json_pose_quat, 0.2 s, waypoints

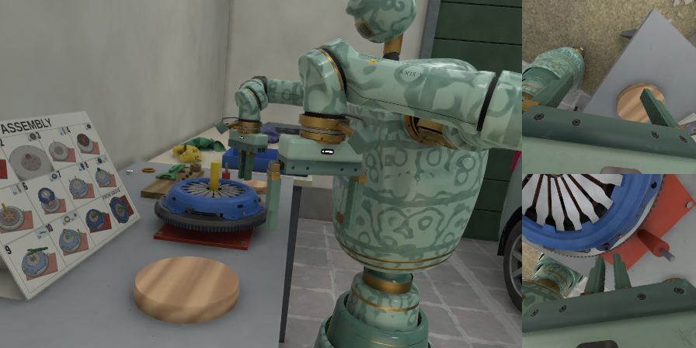R 366 -202 116, 0 1 -100, 53 -85 0, 15. L 376 364 190, 0 1 -100, 100 3 1, 110. Base. Camera 589 902 386, -23 -95 -23, -97 22 9
{"right": {"position": [0.366, -0.202, 0.116], "rotation": [0.002, -0.961, -0.276, -0.003], "gripper": 0.015}, "left": {"position": [0.376, 0.364, 0.190], "rotation": [0.000, -0.696, -0.718, -0.004], "gripper": 0.110}, "base": [0.000, 0.000, 0.000]}

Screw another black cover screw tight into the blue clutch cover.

{"right": {"position": [0.380, -0.216, 0.151], "rotation": [0.003, -0.961, -0.275, -0.001]}, "left": {"rotation": [-0.003, -0.698, -0.716, -0.005]}, "base": [-0.001, 0.000, 0.000]}
